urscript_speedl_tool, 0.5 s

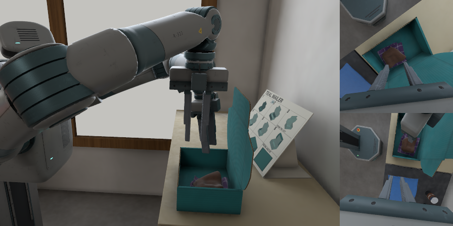R 66 235 577, 0 100 0, 100 0 -6, 26. L 137 348 771, 15 99 -1, 48 -6 88, 53. Base. Camera 1324, 0 29 96, 100 -1 0

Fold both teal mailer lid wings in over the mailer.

speedl(in_tool([0.054, 0.142, -0.019, 0.00, -0.01, 0.00]), a=5) # right
rq_move(203) # right
speedl(in_tool([0.086, 0.224, -0.148, 0.13, 0.11, 1.23]), a=5) # left
rq_move(181) # left
set_base([0.000, 0.000, 0.000])
